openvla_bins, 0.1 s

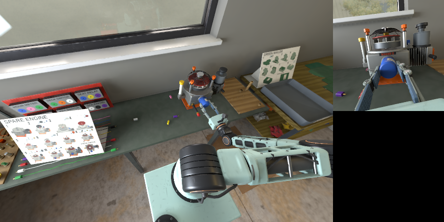R 280 -45 847, -30 -75 59, 94 -34 6, 51. Base. Camera 1538, 0 -61 -79

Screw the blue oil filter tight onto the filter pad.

128 128 128 127 127 129 78 128 128 128
